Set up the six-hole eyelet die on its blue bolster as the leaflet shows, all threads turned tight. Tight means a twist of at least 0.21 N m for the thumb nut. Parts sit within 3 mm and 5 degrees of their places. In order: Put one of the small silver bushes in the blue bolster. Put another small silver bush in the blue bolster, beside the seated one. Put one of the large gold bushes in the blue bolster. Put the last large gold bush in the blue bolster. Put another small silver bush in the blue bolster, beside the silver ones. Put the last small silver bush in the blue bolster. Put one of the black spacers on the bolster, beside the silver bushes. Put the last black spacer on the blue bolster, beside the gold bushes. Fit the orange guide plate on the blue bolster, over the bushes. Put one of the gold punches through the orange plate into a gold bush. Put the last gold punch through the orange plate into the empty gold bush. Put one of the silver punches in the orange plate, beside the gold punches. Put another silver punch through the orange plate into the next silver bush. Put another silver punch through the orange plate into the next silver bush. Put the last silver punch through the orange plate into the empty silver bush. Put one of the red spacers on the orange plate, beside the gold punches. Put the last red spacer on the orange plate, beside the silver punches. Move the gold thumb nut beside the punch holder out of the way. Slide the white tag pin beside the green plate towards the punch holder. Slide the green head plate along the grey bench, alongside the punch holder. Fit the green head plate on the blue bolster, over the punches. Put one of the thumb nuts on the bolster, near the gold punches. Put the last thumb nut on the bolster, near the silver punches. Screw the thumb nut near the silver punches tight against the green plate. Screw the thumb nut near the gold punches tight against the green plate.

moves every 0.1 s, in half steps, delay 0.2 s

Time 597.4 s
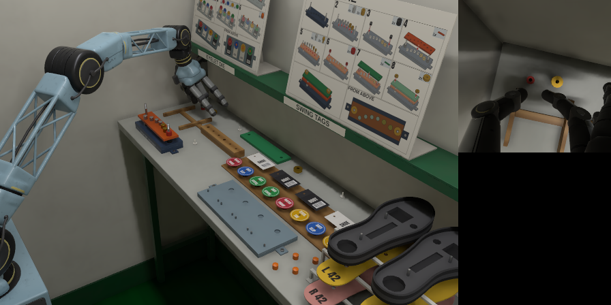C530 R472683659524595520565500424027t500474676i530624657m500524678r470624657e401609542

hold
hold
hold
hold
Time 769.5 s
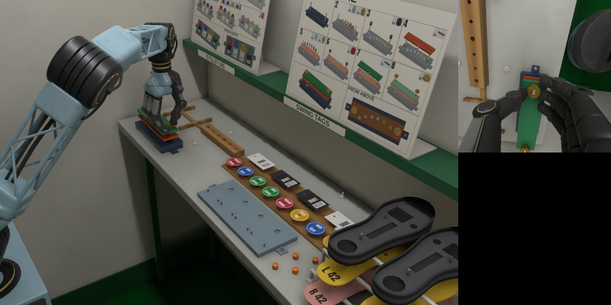C530 R450670588500600500420500440023t500474676i530517678m500520679r470518678e429585475

R500500500500588500500
R498500498500598500500i500498499
R496500497500600500500
R496500497500598502500
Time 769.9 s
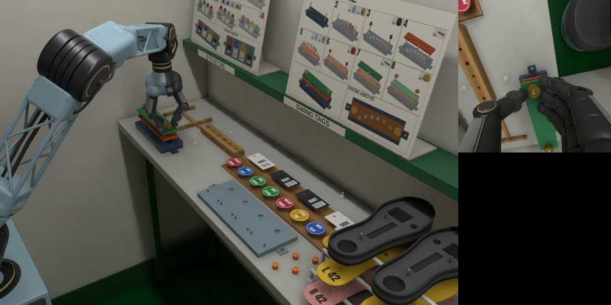C530 R451670589501600500402500480021t500476676i530515677m500520679r470516677e423582478

R496500499502598502500
R496500499502598500500e471486510
R494500499500598500500
R496500499500598500500
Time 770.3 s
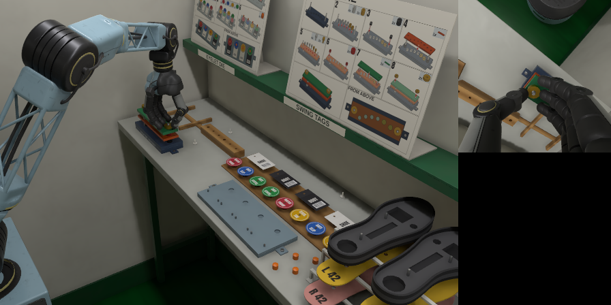C530 R451670589500600500412500547021t500476676i530514677m500520679r470516677e415578481

R496500501500598500500
R496500501500598500500
R495502503502596502500
R495502503502590500500
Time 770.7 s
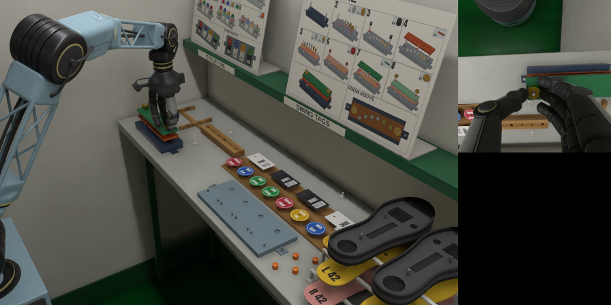C530 R452669588501600500462500593020t500476676i530514677m500520679r470516677e409575484

R495502503502572500500t500507497i500501500m500496498
R495502503500548500500t500505498i500502501m500496499r500501500
R497506504500526502500m500497499
R497512504500514500500
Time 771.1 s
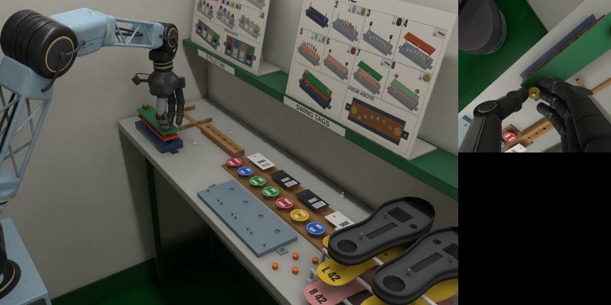C530 R451669588500600500522500597020t500477676i530514677m500519678r470516677e404574486

R497514504500508500500
R497516504500506500500
hold
Rt500507498m500495499
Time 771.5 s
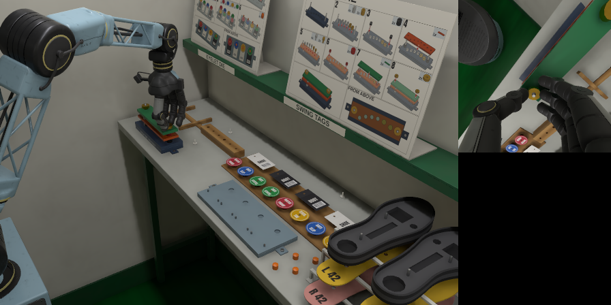C530 R451670588500600499536500593020t500477675i530516677m500520678r470517677e403573487

R500508502502500500500
Rt500509498i500499500r500499500
hold
R499510504t500510497i500498499m500494498r500498499
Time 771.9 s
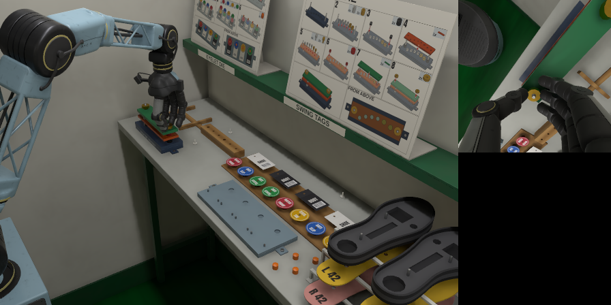C530 R451671588500600499537500593021t500475676i530516677m500520678r470517677e403574487

R499510504500500500500t500511497m500493498
R499512504500502500500t500512496i500498499
R499512504500504500500m500492498r500499500
R499512504500504500500t500513496i500498499r500498500
R501512504500504500500m500491498
